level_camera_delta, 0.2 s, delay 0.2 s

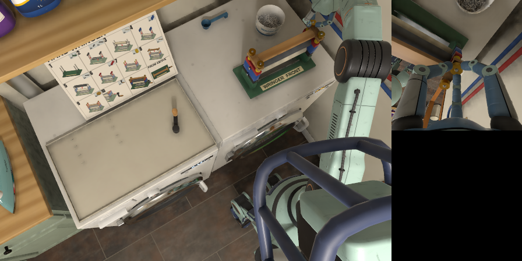R 433 926 697, -1 100 0, 88 1 48, 19, tips 0 -18 145, 15 9 145, -14 9 144. Base. Camera 1125, 0 96 29, 100 0 0

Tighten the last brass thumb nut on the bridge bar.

R500499500500601500485t500516491i480489489m520485486 B500500500
